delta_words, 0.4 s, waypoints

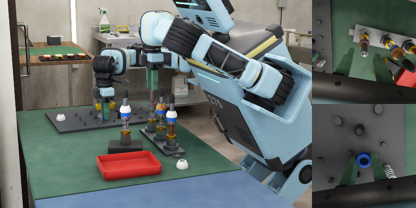R -199 503 1721, 1 100 0, 38 0 -92, 28. L -11 346 1576, 1 100 0, 34 -1 -94, 41. Base. Camera 531, 0 25 97, 100 -1 0

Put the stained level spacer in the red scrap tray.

R right 0 close 27 L down 61 tipaway 0 B500500500
